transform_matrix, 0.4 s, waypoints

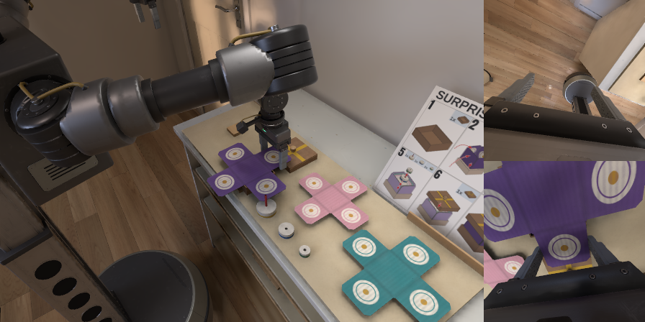R 522 -289 54, 0 0 -100, 19 98 0, 85. L 564 386 296, 0 0 -100, 0 -100 0, 110. Camera 27 -799 693, 44 59 -67, 74 -66 -10
right matrix: -0.982 0.191 0.001 0.522 0.191 0.982 -0.002 -0.289 -0.002 -0.001 -1.000 0.054; gripper: 0.085
left matrix: 1.000 0.000 0.000 0.564 0.000 -1.000 0.000 0.386 0.000 0.000 -1.000 0.296; gripper: 0.110

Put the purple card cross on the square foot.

right matrix: -0.980 0.199 0.001 0.520 0.199 0.980 -0.001 -0.289 -0.001 -0.001 -1.000 0.052; gripper: 0.100
left matrix: 1.000 0.000 0.000 0.564 0.000 -1.000 0.000 0.386 0.000 0.000 -1.000 0.297
